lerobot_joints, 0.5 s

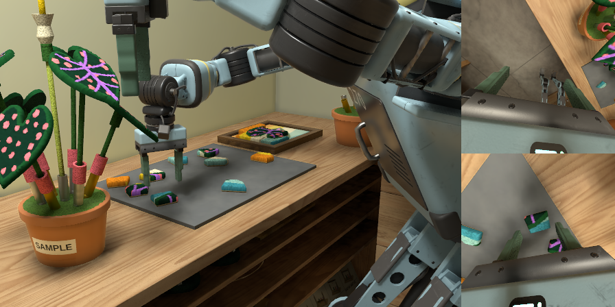R joints 98 31 -82 90 -105 88 -56, 536 -154 70, 1 1 -100, 91 41 1, 68. L joints 129 48 -75 90 100 -115 45, 512 304 373, 0 -1 -100, 0 -100 1, 110. Torso joints 411. Base. Camera 412 973 470, -3 -96 -29, -100 4 -2
{"right_j1.pos": 98.3, "right_j2.pos": 31.4, "right_j3.pos": -82.3, "right_j4.pos": 90.4, "right_j5.pos": -105.3, "right_j6.pos": 87.8, "right_j7.pos": -56.1, "right_grip.pos": 61, "left_j1.pos": 129.3, "left_j2.pos": 48.2, "left_j3.pos": -74.5, "left_j4.pos": 90.0, "left_j5.pos": 100.1, "left_j6.pos": -115.0, "left_j7.pos": 45.3, "left_grip.pos": 100, "t1.pos": 411.3, "forward.pos": 0.0, "left.pos": 0.0, "turn_left.pos": 0.0}

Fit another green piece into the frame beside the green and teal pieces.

{"right_j1.pos": 95.0, "right_j2.pos": 30.6, "right_j3.pos": -84.0, "right_j4.pos": 88.0, "right_j5.pos": -108.1, "right_j6.pos": 84.1, "right_j7.pos": -56.9, "right_grip.pos": 61, "left_j1.pos": 129.3, "left_j2.pos": 48.2, "left_j3.pos": -74.5, "left_j4.pos": 90.0, "left_j5.pos": 100.1, "left_j6.pos": -115.0, "left_j7.pos": 45.3, "left_grip.pos": 100, "t1.pos": 411.2, "forward.pos": 0.2, "left.pos": 0.1, "turn_left.pos": 0.0}
